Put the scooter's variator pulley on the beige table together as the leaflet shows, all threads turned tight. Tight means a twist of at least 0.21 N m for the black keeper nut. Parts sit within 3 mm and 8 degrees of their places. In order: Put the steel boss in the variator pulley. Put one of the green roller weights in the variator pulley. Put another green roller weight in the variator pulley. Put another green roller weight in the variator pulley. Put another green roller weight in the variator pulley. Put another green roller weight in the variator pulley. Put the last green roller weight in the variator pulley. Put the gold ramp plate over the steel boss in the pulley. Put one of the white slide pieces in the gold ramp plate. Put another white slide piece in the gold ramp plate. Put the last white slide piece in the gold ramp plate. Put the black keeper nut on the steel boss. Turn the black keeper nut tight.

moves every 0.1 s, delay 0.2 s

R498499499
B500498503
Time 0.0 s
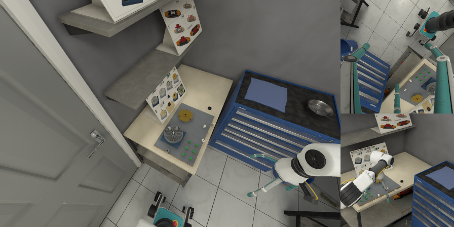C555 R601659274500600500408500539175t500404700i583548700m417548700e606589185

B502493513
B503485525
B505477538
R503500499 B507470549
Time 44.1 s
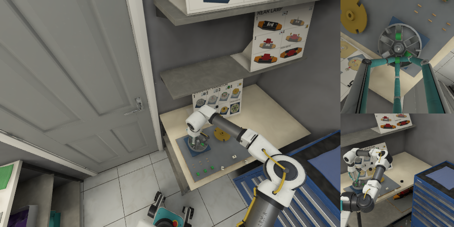C555 R541711347513598517408518465011t500487699i511507700m491505698e593619273

R497501497
R497501497499500501500
R498501498498500502500
R500502501494500505500
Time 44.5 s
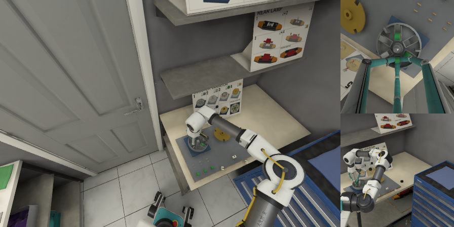C555 R541712347513598517408518465011t500487699i511507700m491505698e593619273

R502502504490500508500
R503502505488500509500m507496497
R504501505488500510500
R502500503491500507500
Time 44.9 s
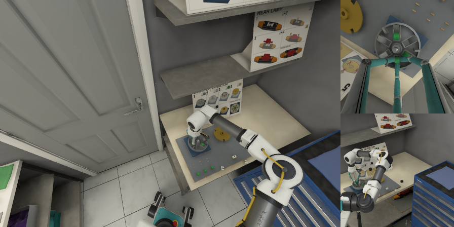C555 R541713347507599510407510464011t500487699i511506700m491505698e594624275

hold
hold
hold
hold
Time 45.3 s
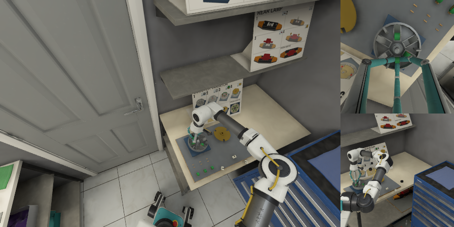C555 R541713347499600500407500464011t500487699i511506700m491505698e594627276

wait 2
Rt500506498i494493497m503498499
Rt500499500i499500500m500500501
Ri501500500m499500500
Rt500499500i502501500m499501500
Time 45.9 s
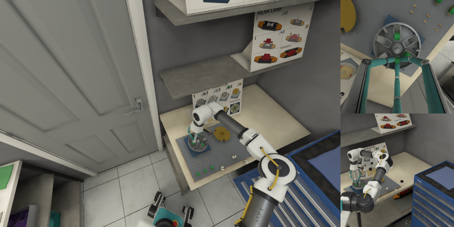C555 R541713347499600500407499464013t500486699i512507700m490505699e594627276

Rt500499500i502501500m498501499
Rt500498500i502501500m497502500
Rt500497500i503501500m497502500
Rt500498500i503502500m497502500
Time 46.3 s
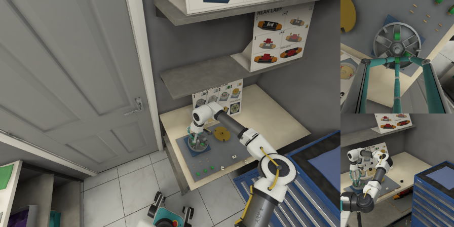C555 R541713347499600500407499464018t500484699i514508700m488507699e594627276

Rm497502500
Ri502501500
R499493500i503501500m497502501
R499482500e498492498
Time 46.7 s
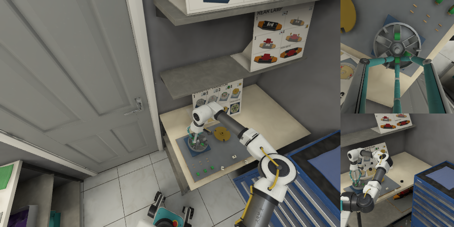C555 R541713347499600500407499464022t500482699i515509699m486508698e594627276

R503473492500497500500e504486491
R511470477500492500500i500499500
R522476460500486500500i499500500
R530484447500481500500t500499500i499500500
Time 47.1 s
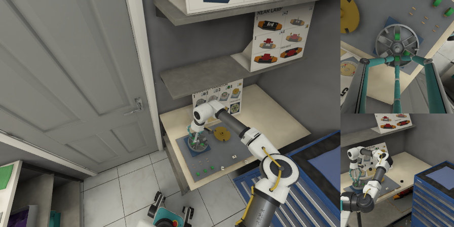C555 R542707345499600500408500461026t500482699i518510699m484509699e596623273

R535492439500478500500
R536496436500476500500
R537498434499476500500
R537499434499476499500
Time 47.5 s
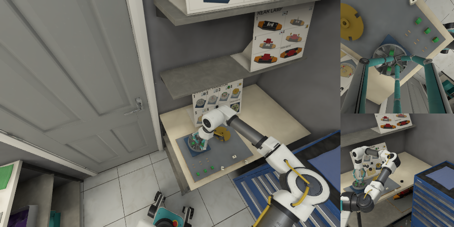C555 R553703328499600501418500442026t500481699i517510699m484509699e610622259

R535507437499477499500e540513443
R531520443499479499500e534517449
R524532455499484500500e526521461
R515540470499489500500
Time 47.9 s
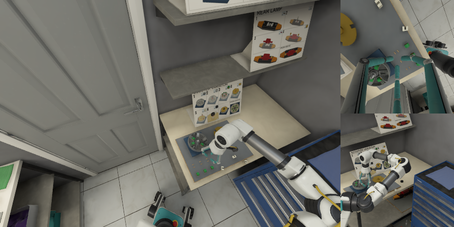C555 R564705309499600501436500423026t500481699i517510699m484509699e623625241

R507535484
R502524493
hold
hold
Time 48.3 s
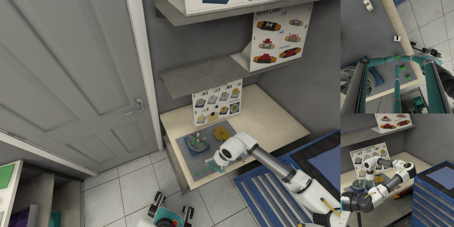C555 R568717302499600500443500418026t500481699i517510699m484509699e627631236

hold
hold
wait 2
R498505500500503500500
R498511500500506500500
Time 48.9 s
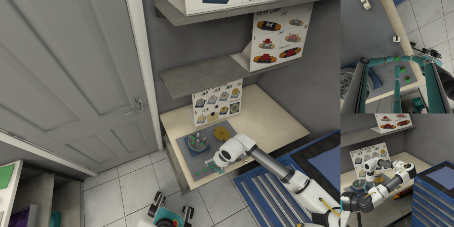C555 R568718302499600500443500418026t500481699i517510699m484509699e627632237

R498516499500506500500
R499516499
R499511499
hold
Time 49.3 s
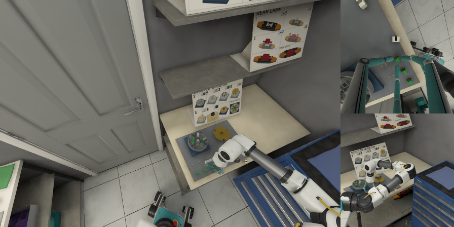C555 R568722302499600500439499421026t500481699i517510699m484509699e627633237

hold
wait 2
Rt500504500i496498500m503498500
hold
Rt500504500i496497500m503498500
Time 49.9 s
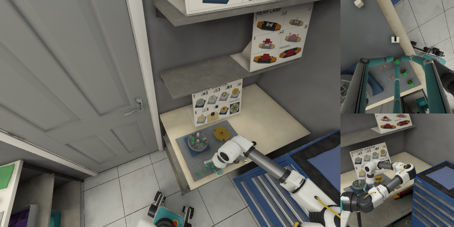C555 R568724302499600500439499421025t500481699i517510699m484509699e628634238

Rt500504500i496497500m503498500
Rt500505500i496498500m504498500
Rt500501500i499500500m501500500
Rt500504498i494497498m505497498
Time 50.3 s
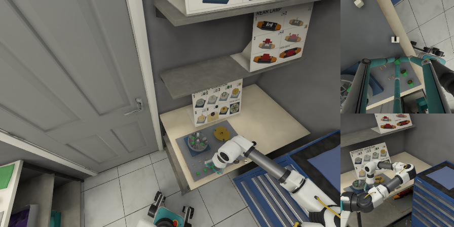C555 R568724302499600500439499421016t500486700i512507700m487507700e628634238

Rt500508496i489493495m511493495
Rt500511496i486491494m514491494
Rt500510497i487492495
R498493499i488493495
